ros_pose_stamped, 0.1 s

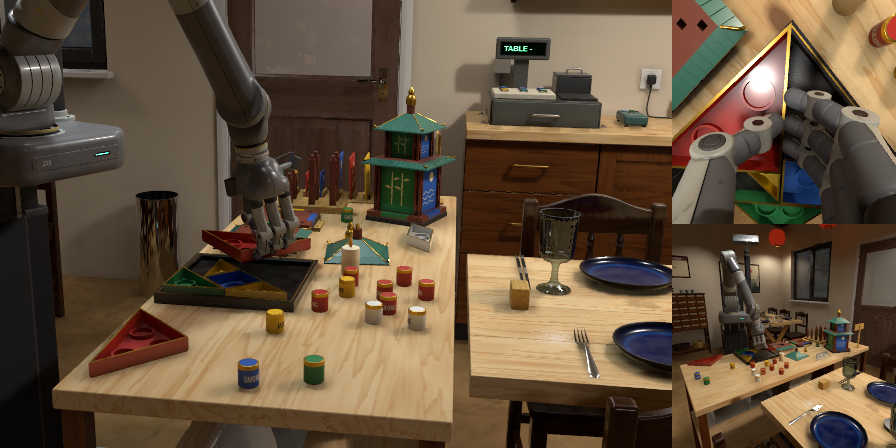R 450 245 74, 2 21 -98, 95 -32 -5, 0, tips 0 -12 175, 30 8 177, 0 8 177, -30 8 178. Base. Camera 1417 -949 515, -54 80 -25, 83 56 2
pose: {position: {x: 0.4497, y: 0.2451, z: 0.0742}, orientation: {x: -0.808, y: -0.580, z: -0.071, w: 0.079}}
gripper: {position: 0.0000}
thumb: {thumb_x: 0.0000, thumb_y: -0.0119, thumb_z: 0.1749}
index: {index_x: 0.0303, index_y: 0.0085, index_z: 0.1774}
middle: {middle_x: 0.0000, middle_y: 0.0083, middle_z: 0.1771}
ring: {ring_x: -0.0303, ring_y: 0.0077, ring_z: 0.1778}
base: {forward: 0.0000, left: 0.0000, turn_left: 0.000}

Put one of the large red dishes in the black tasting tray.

pose: {position: {x: 0.4500, y: 0.2462, z: 0.0631}, orientation: {x: -0.804, y: -0.585, z: -0.084, w: 0.067}}
thumb: {thumb_x: 0.0000, thumb_y: 0.0142, thumb_z: 0.1596}
index: {index_x: 0.0303, index_y: -0.0054, index_z: 0.1715}
middle: {middle_x: 0.0000, middle_y: -0.0054, middle_z: 0.1712}
ring: {ring_x: -0.0303, ring_y: -0.0080, ring_z: 0.1708}
base: {forward: -0.0001, left: 0.0000, turn_left: 0.000}
